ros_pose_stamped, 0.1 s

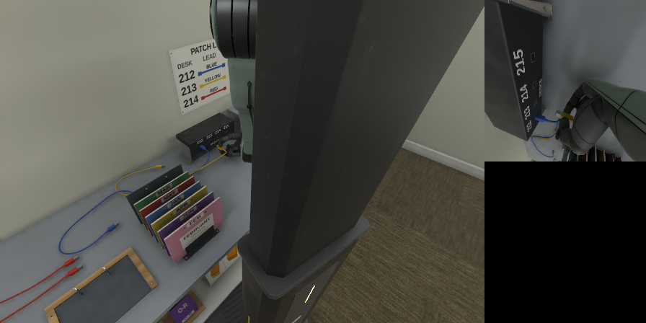R 499 -111 877, 18 98 -4, 0 -4 -100, 0, tips 24 41 128, 24 67 131, 8 55 74, -14 53 66. Base. Camera -260 237 1552, 63 -39 -67, -53 -85 0
pose: {position: {x: 0.4987, y: -0.1108, z: 0.8767}, orientation: {x: -0.717, y: 0.063, z: -0.068, w: 0.691}}
gripper: {position: 0.0005}
thumb: {thumb_x: 0.0238, thumb_y: 0.0414, thumb_z: 0.1283}
index: {index_x: 0.0245, index_y: 0.0674, index_z: 0.1309}
middle: {middle_x: 0.0082, middle_y: 0.0546, middle_z: 0.0743}
ring: {ring_x: -0.0135, ring_y: 0.0525, ring_z: 0.0661}
base: {forward: 0.0000, left: 0.0000, turn_left: 0.000}

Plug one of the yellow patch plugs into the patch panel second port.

pose: {position: {x: 0.4985, y: -0.1107, z: 0.8768}, orientation: {x: -0.717, y: 0.063, z: -0.068, w: 0.691}}
gripper: {position: 0.0000}
thumb: {thumb_x: 0.0263, thumb_y: 0.0516, thumb_z: 0.1234}
index: {index_x: 0.0263, index_y: 0.0587, index_z: 0.1261}
middle: {middle_x: 0.0082, middle_y: 0.0546, middle_z: 0.0753}
ring: {ring_x: -0.0135, ring_y: 0.0525, ring_z: 0.0670}
base: {forward: 0.0001, left: 0.0000, turn_left: 0.000}
